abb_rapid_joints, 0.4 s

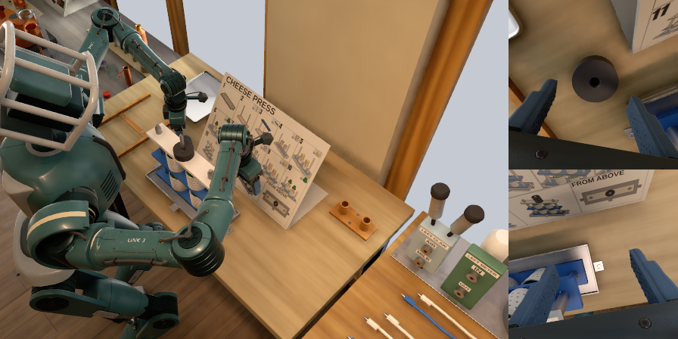R joints 111 30 -99 99 102 -80 38, 474 -77 194, 14 9 -99, 50 -87 -1, 75. L joints 111 68 -120 130 89 -77 50, 338 267 67, -1 0 -100, -17 -99 0, 75. Torso joints 311. Base. Camera 305 -825 1213, 16 60 -78, 97 -25 0
T_ROB_R: MoveAbsJ [110.6,29.7,-99.5,98.9,102.3,-80.4,38.0], vmax, fine, tool0;
T_ROB_R: g_MoveTo 75.5;
T_ROB_L: MoveAbsJ [110.5,68.1,-120.0,130.1,89.1,-77.4,50.4], vmax, fine, tool0;
T_ROB_L: g_MoveTo 75.2;
Set_torso [311.4];
Set_base [0.0,0.0,0.0];

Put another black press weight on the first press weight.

T_ROB_R: MoveAbsJ [105.3,35.5,-102.6,89.0,101.4,-84.1,22.3], vmax, fine, tool0;
Set_base [0.1,0.1,0.0];
